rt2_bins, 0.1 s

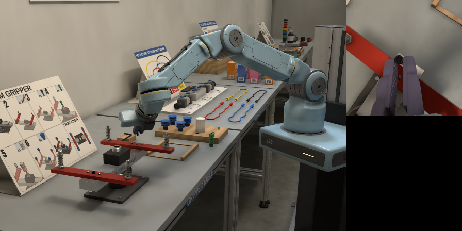R 707 -102 113, -12 -64 -76, -98 18 0, 8. Base. Camera 1389 1082 511, -55 -80 -25, -83 56 1

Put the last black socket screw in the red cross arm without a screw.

0 131 137 126 120 129 142 255 128 128 128
